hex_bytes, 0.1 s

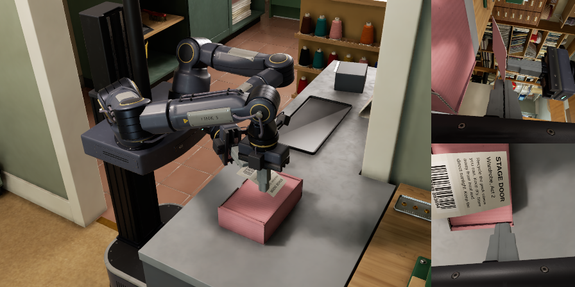R 85 731 927, 2 100 0, 84 -2 -55, 0. L 42 743 1036, 37 7 -93, 7 -100 -5, 0. Base. Camera 888, -2 55 84, 100 4 0

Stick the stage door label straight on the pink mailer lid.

800800800800800800FF5800800800800800800FFF800800800
